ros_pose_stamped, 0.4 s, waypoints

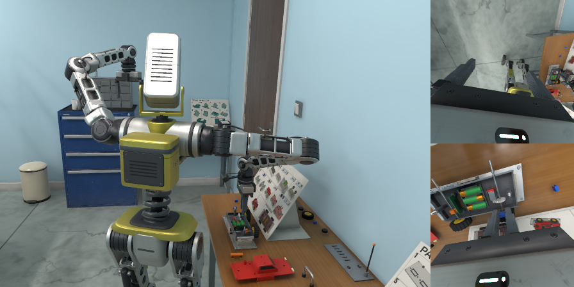R 262 -291 85, 0 0 -100, 94 35 0, 15. L 420 312 518, 0 0 -100, 0 -100 0, 110. Base. Camera -975 -392 721, 94 18 -27, 20 -98 4
right_pose: {position: {x: 0.2619, y: -0.2910, z: 0.0852}, orientation: {x: 0.572, y: 0.820, z: -0.001, w: 0.001}}
right_gripper: {position: 0.0148}
left_pose: {position: {x: 0.4201, y: 0.3124, z: 0.5185}, orientation: {x: -1.000, y: 0.000, z: 0.000, w: 0.000}}
left_gripper: {position: 0.1100}
base: {forward: 0.0000, left: 0.0000, turn_left: 0.000}

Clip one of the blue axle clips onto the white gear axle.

right_pose: {position: {x: 0.2618, y: -0.2912, z: 0.0787}, orientation: {x: 0.572, y: 0.820, z: -0.001, w: 0.001}}
right_gripper: {position: 0.0003}
left_pose: {position: {x: 0.4202, y: 0.3125, z: 0.5184}, orientation: {x: -1.000, y: 0.000, z: 0.000, w: 0.000}}
